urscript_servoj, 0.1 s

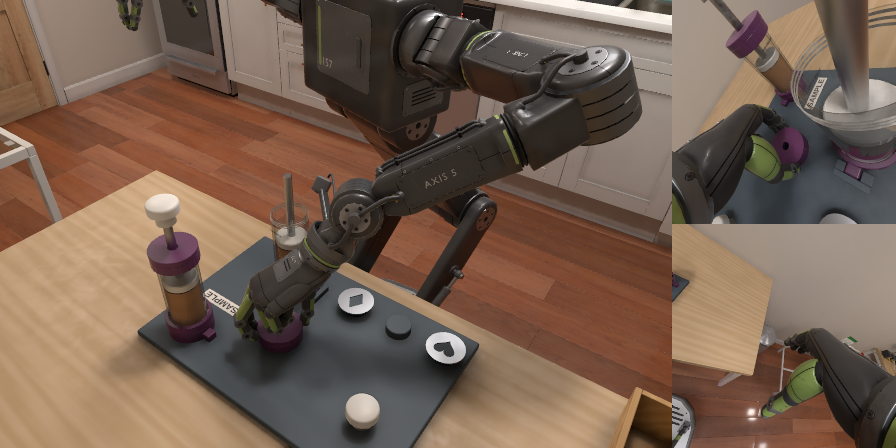R joints 122 60 -74 129 -85 100 -111, 356 -207 323, -1 0 -100, 100 0 -1, 96, tips 15 -12 123, 21 106 124, 4 106 125, -13 107 122, -28 104 102. L joints -52 110 28 113 73 -27 30, 461 324 36, 1 -1 -100, -93 36 -1, 56, tips 16 -13 124, 23 -83 125, 7 -84 125, -10 -40 59, -21 -40 53. Torso joints 408. Base. Camera 711 787 615, -48 -63 -61, -80 60 0
servoj([2.1225, 1.0479, -1.2964, 2.2503, -1.4796, 1.7527, -1.9376]) # right
rq_move(0) # right
set_thumb([0.015, -0.012, 0.123]) # right
set_index([0.021, 0.106, 0.124]) # right
set_middle([0.004, 0.106, 0.125]) # right
set_ring([-0.013, 0.107, 0.122]) # right
set_little([-0.028, 0.104, 0.102]) # right
servoj([-0.9014, 1.9271, 0.4926, 1.9704, 1.2758, -0.4648, 0.5179]) # left
rq_move(107) # left
set_thumb([0.016, -0.013, 0.124]) # left
set_index([0.023, -0.083, 0.125]) # left
set_middle([0.007, -0.084, 0.125]) # left
set_ring([-0.010, -0.040, 0.059]) # left
set_little([-0.021, -0.040, 0.053]) # left
set_torso([0.408])
set_base([0.000, 0.000, 0.0000])

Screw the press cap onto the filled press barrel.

servoj([2.1233, 1.0485, -1.2959, 2.2512, -1.4788, 1.7531, -1.9371]) # right
servoj([-0.8315, 1.9016, 0.4855, 1.9965, 1.3074, -0.5255, 0.5087]) # left
rq_move(145) # left
set_thumb([0.016, -0.042, 0.118]) # left
set_index([0.023, -0.071, 0.124]) # left
set_middle([0.006, -0.067, 0.121]) # left
set_ring([-0.010, -0.041, 0.057]) # left
set_little([-0.021, -0.041, 0.052]) # left
set_base([0.000, 0.000, -0.0004])
